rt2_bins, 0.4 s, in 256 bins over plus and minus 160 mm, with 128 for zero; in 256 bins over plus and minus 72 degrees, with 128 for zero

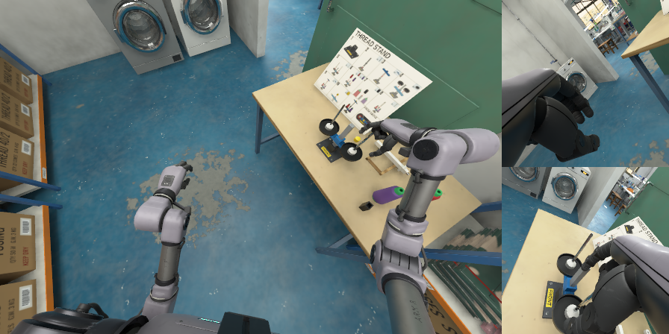R 580 -340 249, 8 13 -99, 96 26 11, 47, tips 15 6 124, 25 93 126, 5 44 74, -11 40 66, -27 38 60. L 408 291 120, 43 6 -90, -90 -4 -43, 25, tips 15 -27 124, 22 -67 125, 5 -67 125, -11 -40 66, -27 -38 59. Base. Head 9 67. Camera 218 9 738, 39 6 -92, 16 -99 0

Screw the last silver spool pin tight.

0 160 104 144 134 135 133 155 128 132 128 128 121 128 128 128 128 128 128 128 128 128 128 128 128 128 128 128 128 190 128 128 128 128 128 128 128 128 128 128 128 128 128 128 128 128 128 128 128 128
